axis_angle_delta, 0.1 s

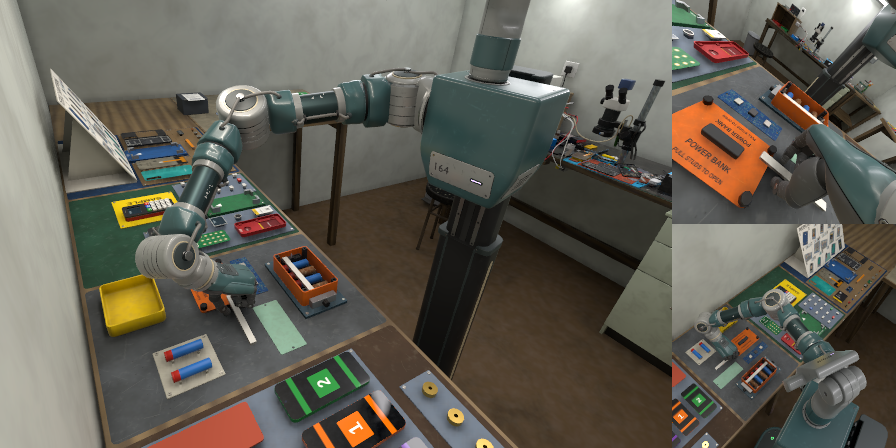R 480 -207 15, -7 -5 -100, -99 13 6, 11, tips 15 29 124, 15 65 125, 7 43 67, -10 41 61, -22 40 54. Base. Camera 792 326 591, -64 -57 -52, -70 71 8

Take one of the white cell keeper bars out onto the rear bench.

position: 0.0 0.0 1.5; gripper: 1.1; thumb: -0.1 0.0 0.1; index: 0.0 -0.1 0.0; middle: -0.1 0.0 0.7; ring: 0.0 -0.1 0.5; little: 0.1 -0.1 0.6
base: 0.0 0.0 0.0
